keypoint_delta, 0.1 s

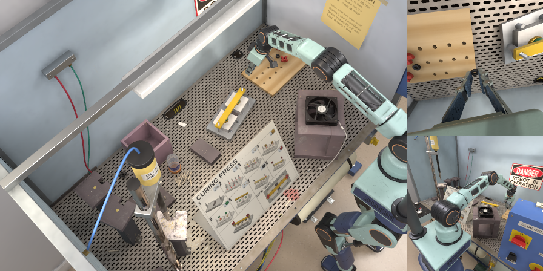R 56 1665 1319, -26 95 18, -58 0 -82, 18. Base. Camera 1746, -8 86 51, 100 9 0

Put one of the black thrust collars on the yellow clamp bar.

R487472470493500488513500519 B500500500
